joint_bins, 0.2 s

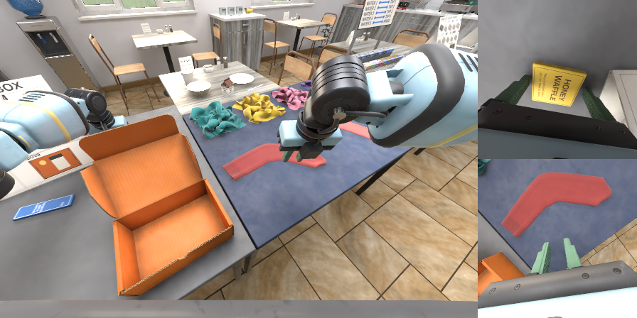R joints 130 39 -89 117 -97 89 -104, 495 -141 149, 28 1 -96, 4 -100 0, 26. L joints 114 40 -91 43 85 -73 -152, 690 467 14, 18 8 -98, -39 92 0, 102. Torso joints 356. Base. Head 0 48. Camera 210 0 456, 67 0 -74, 0 -100 0

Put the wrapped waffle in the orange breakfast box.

128 128 128 128 128 128 128 61 128 130 128 132 127 128 132 189 128 128 128 128 128 128
